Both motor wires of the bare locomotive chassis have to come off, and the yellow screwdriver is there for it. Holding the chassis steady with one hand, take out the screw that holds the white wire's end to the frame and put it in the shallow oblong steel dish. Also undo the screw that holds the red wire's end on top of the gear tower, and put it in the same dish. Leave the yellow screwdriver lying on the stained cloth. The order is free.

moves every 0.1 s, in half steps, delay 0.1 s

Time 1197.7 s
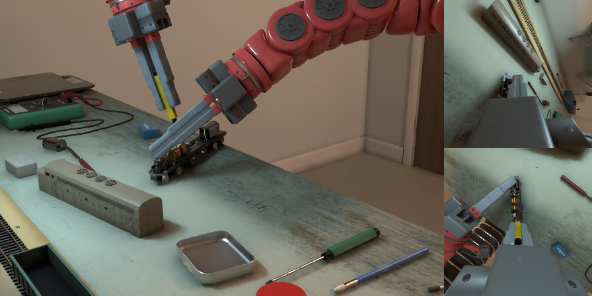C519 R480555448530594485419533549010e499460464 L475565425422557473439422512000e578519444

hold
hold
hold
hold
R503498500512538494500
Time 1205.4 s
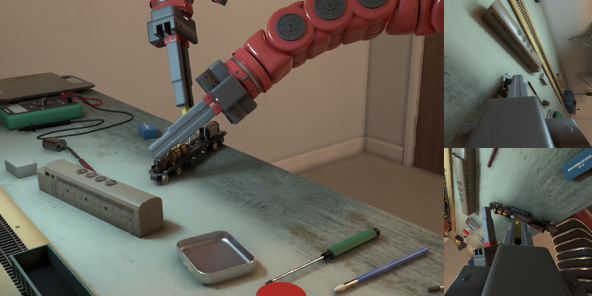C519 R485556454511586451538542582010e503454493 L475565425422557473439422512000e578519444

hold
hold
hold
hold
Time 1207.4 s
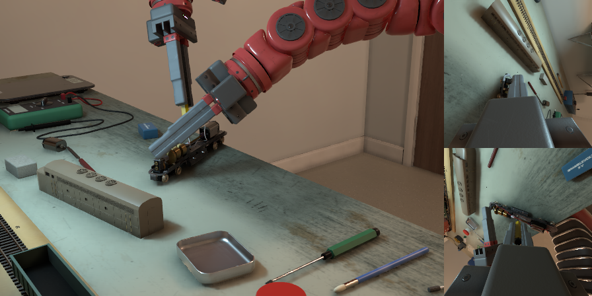C519 R485556455511587451538542583010e503454493 L475565425422557473439422512000e578519444

R504498498
hold
R504498501
R504500501
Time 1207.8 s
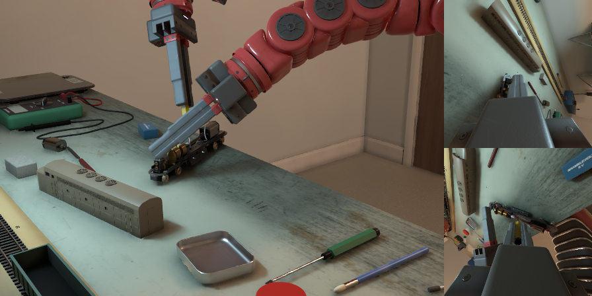C519 R485556454511587451538542583010e503454493 L475565425422557473439422512000e578519444

hold
R503500500
hold
R502498497
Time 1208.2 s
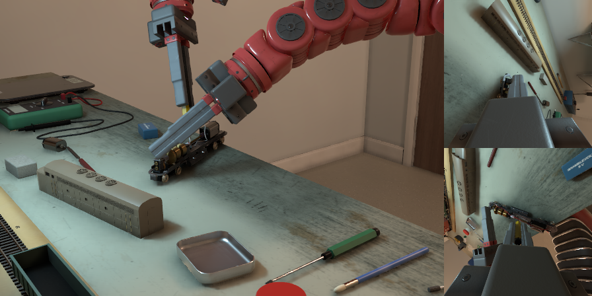C519 R485556455511586451538542582010e503454493 L475565425422557473439422512000e578519444

R501498496
hold
hold
hold
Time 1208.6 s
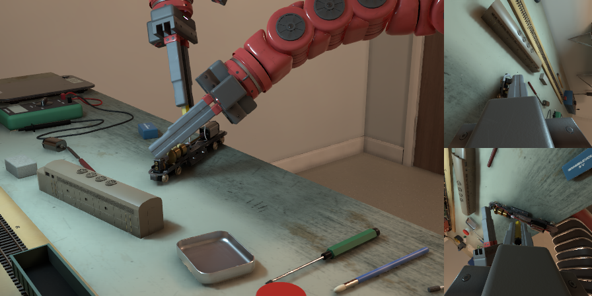C519 R485556454511587451538542583010e503454493 L475565425422557473439422512000e578519444

hold
hold
R501496498
hold
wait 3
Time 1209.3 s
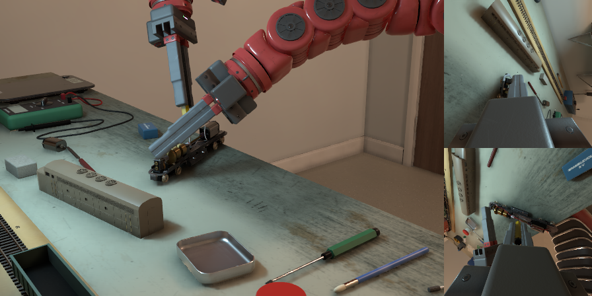C519 R485556454511587451538541583010e503454493 L475565425422557473439422512000e578519444

R502496497
hold
hold
hold
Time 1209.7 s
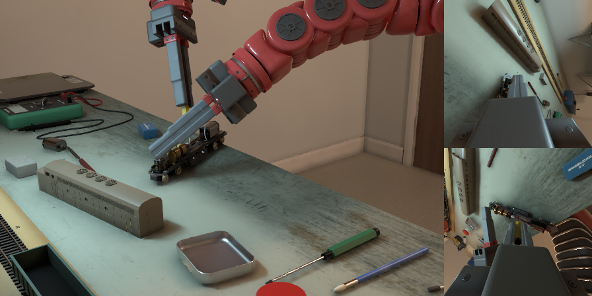C519 R485556454511587452538541583010e503454493 L475565425422557473439422512000e578519444

hold
R501494498
hold
hold
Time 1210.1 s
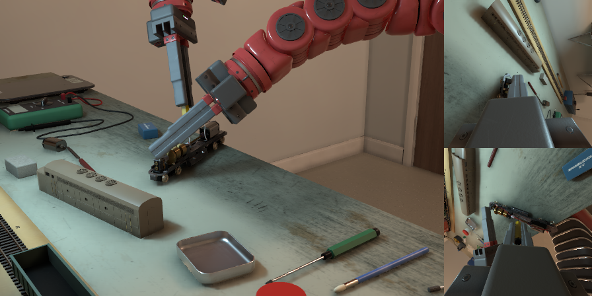C519 R485556454511587452538541583010e503454493 L475565425422557473439422512000e578519444

hold
hold
R503496500
R503496502
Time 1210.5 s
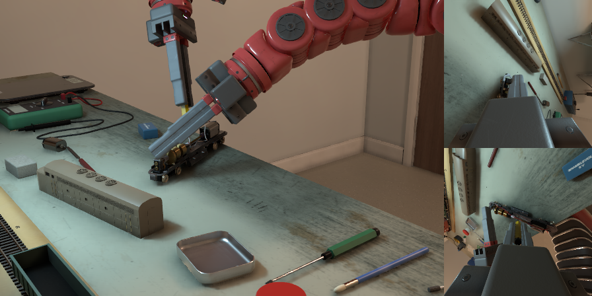C519 R485556454511587452538541583010e503453493 L475565425422557473439422512000e578519444

R502496504
R502494504
R501494506
R501492506
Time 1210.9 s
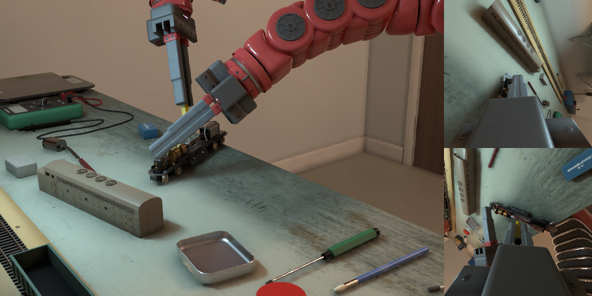C519 R485556455511586451538542582010e503453494 L475565425422557473439422512000e578519444

hold
hold
hold
hold
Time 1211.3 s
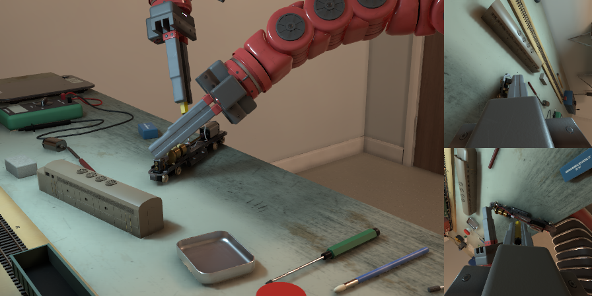C519 R485555455511586451538542582010e503453494 L475565425422557473439422512000e578519444

hold
hold
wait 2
R507502508486500505500
R507504513474498507500
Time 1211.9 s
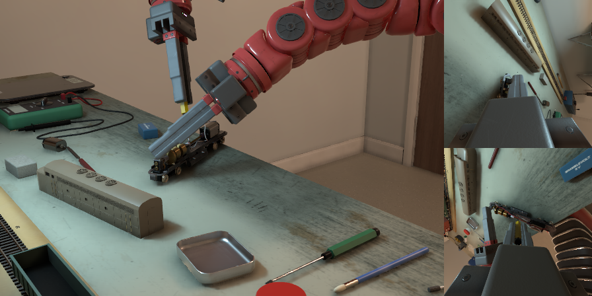C519 R485555455511586451538542582010e503453494 L475565425422557473439422512000e578519444

R508508519463498512500
R508510519459498514500
R505512519459498514500
R502510517460496515500e502572542
